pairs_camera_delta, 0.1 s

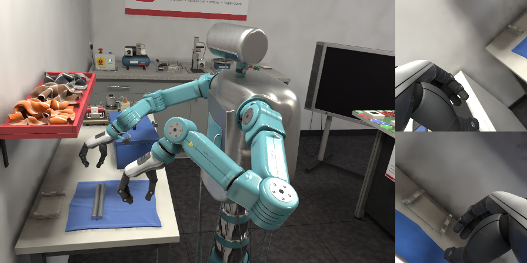R -398 123 1298, -22 91 34, -96 -14 -25, 26, tips 15 26 125, 21 68 125, 5 67 126. L -158 176 926, -6 93 37, 98 -2 20, 32, tips 15 -24 125, 21 -70 126, 4 -71 125. Base. Camera 768, 6 -93 -37

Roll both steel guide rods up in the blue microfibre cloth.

R: position x=-6 y=+9 z=+8 rotation rx=-0.3 ry=-0.1 rz=-0.7 thumb thumb_x=+0 thumb_y=+0 thumb_z=+0 index index_x=+0 index_y=+0 index_z=+0 middle middle_x=+0 middle_y=+0 middle_z=+0 | L: position x=-27 y=+11 z=+37 rotation rx=+0.0 ry=+0.2 rz=+0.5 grip=-5 thumb thumb_x=+0 thumb_y=-2 thumb_z=-1 index index_x=+0 index_y=+3 index_z=+0 middle middle_x=+0 middle_y=+3 middle_z=+0 | base forward=+0 left=+0 turn_left=+0.0
